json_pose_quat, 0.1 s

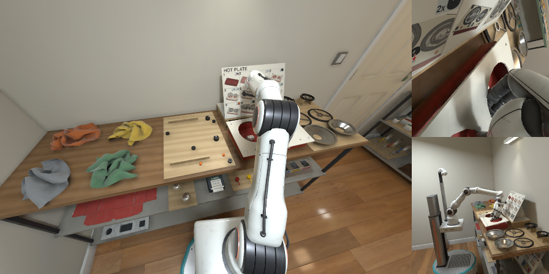R 600 -264 70, -54 10 -84, 15 -97 -21, 14, tips 22 50 176, 29 83 177, 6 88 176, -18 107 172, -39 87 155. Base. Head -5 45. Camera 24 148 621, 70 -6 -71, -9 -100 0
{"arm": {"position": [0.600, -0.264, 0.070], "rotation": [0.079, -0.953, -0.102, 0.273], "gripper": 0.014, "thumb": [0.022, 0.050, 0.176], "index": [0.029, 0.083, 0.177], "middle": [0.006, 0.088, 0.176], "ring": [-0.018, 0.107, 0.172], "little": [-0.039, 0.087, 0.155]}, "base": [0.000, 0.000, 0.000], "head": [-0.087, 0.787]}

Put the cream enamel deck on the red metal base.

{"arm": {"position": [0.599, -0.263, 0.061], "rotation": [0.083, -0.959, -0.106, 0.248], "gripper": 0.000, "thumb": [0.021, 0.061, 0.173], "index": [0.030, 0.080, 0.177], "middle": [0.006, 0.086, 0.175], "ring": [-0.017, 0.103, 0.172]}, "head": [-0.087, 0.784]}
